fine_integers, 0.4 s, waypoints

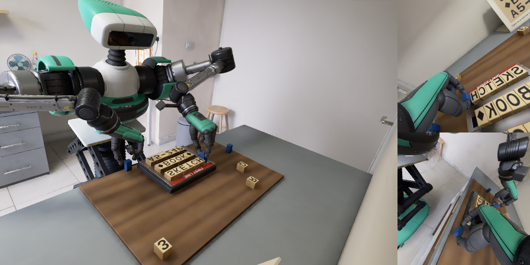R 366 -122 54, 0 0 -100, 2 100 0, 15, tips 15 25 124, 15 68 126, 6 43 74, -10 40 66, -21 39 59. L 499 76 70, 23 2 -97, -97 -6 -23, 5, tips 15 -33 124, 16 -61 125, 7 -45 62, -10 -42 56, -22 -42 51. Base. Camera 910 -423 429, -60 68 -41, 71 69 10
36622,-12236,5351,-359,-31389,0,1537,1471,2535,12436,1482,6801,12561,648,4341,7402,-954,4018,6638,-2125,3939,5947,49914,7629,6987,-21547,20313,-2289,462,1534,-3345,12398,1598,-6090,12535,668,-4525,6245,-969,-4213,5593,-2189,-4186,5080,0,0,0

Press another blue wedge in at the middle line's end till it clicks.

36600,-12151,4135,-453,-31403,3,620,1471,3135,12436,1482,6201,12561,642,4343,7414,-955,4019,6651,-2106,3941,5952,49769,7633,6270,-22054,20802,-1386,0,1727,-5002,11844,1843,-4453,11952,665,-4527,6236,-978,-4231,5573,-2158,-4187,5075,-11,3,0
